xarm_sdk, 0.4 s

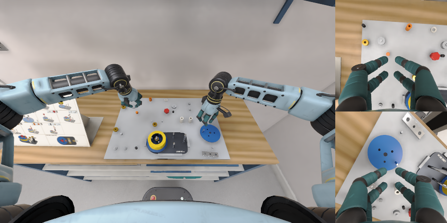R 454 -197 99, -10 0 -99, -58 81 6, 16, tips 19 -16 131, 19 16 131, -19 17 131, -19 -16 131. L 542 183 136, 32 1 -95, 5 -100 0, 13, tips 19 15 130, 19 -14 129, -19 -14 129, -19 14 129. Base. Head 0 52. Camera 130 0 582, 62 0 -78, 0 -100 0
right.set_servo_cartesian([453.9, -197.2, 98.7, 176.4, -4.5, -144.1])
right.set_gripper_position(125)
right.move_thumb(18.6, -16.3, 131.1)
right.move_index(18.6, 16.3, 130.9)
right.move_middle(-18.6, 16.5, 131.2)
right.move_ring(-18.6, -16.5, 131.2)
left.set_servo_cartesian([541.5, 183.3, 136.2, 179.8, -18.4, 3.0])
left.set_gripper_position(100)
left.move_thumb(18.5, 15.4, 130.0)
left.move_index(18.6, -13.9, 129.4)
left.move_middle(-18.6, -13.9, 129.1)
left.move_ring(-18.6, 13.7, 129.2)
base.move(0.0, 0.0, 0.0)
head.move(0.1, 51.5)

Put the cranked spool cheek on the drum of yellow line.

right.set_servo_cartesian([444.9, -196.3, 86.7, 175.2, -1.0, -182.1])
right.set_gripper_position(127)
right.move_thumb(18.6, -16.4, 131.2)
right.move_index(18.6, 17.3, 131.5)
right.move_middle(-18.6, 16.7, 131.2)
right.move_ring(-18.6, -16.7, 131.2)
left.set_servo_cartesian([583.7, 215.0, 141.6, 179.9, -23.7, 12.4])
left.set_gripper_position(170)
left.move_thumb(18.5, 19.2, 131.7)
left.move_index(18.6, -19.6, 131.4)
left.move_middle(-18.6, -19.0, 131.5)
left.move_ring(-18.6, 19.5, 131.7)
base.move(0.0, 0.2, 0.0)
